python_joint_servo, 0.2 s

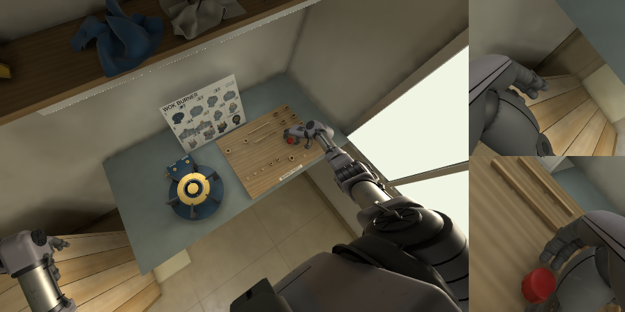R joints 10 36 49 74 -42 -61, 421 -553 34, 0 0 -100, 97 26 0, 50, tips 15 14 124, 23 79 126, 5 79 125, -11 40 66, -27 38 59. L joints 12 37 99 23 -105 0, 410 524 292, -54 21 -81, -84 -13 52, 96, tips 15 12 123, 26 -105 124, 5 -106 125, -16 -106 122, -40 -102 103. Torso joints 786. Base. Camera 208 -29 943, 31 -19 -93, -53 -85 0
right.servo_j([0.170, 0.620, 0.852, 1.293, -0.730, -1.071])
right.gripper.move(0.050)
right.move_thumb(0.015, 0.014, 0.124)
right.move_index(0.023, 0.079, 0.126)
right.move_middle(0.005, 0.079, 0.125)
right.move_ring(-0.011, 0.040, 0.066)
right.move_little(-0.027, 0.038, 0.059)
left.servo_j([0.209, 0.653, 1.721, 0.407, -1.834, 0.005])
left.gripper.move(0.096)
left.move_thumb(0.015, 0.012, 0.123)
left.move_index(0.026, -0.105, 0.124)
left.move_middle(0.005, -0.106, 0.125)
left.move_ring(-0.016, -0.106, 0.122)
left.move_little(-0.040, -0.102, 0.103)
torso.move(0.786)
base.move(0.000, 0.000, 0.000)

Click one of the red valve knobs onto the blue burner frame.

right.servo_j([0.185, 0.612, 0.820, 1.300, -0.725, -1.099])
right.move_middle(0.005, 0.080, 0.125)
right.move_little(-0.027, 0.037, 0.059)
left.servo_j([0.209, 0.653, 1.721, 0.408, -1.834, 0.005])
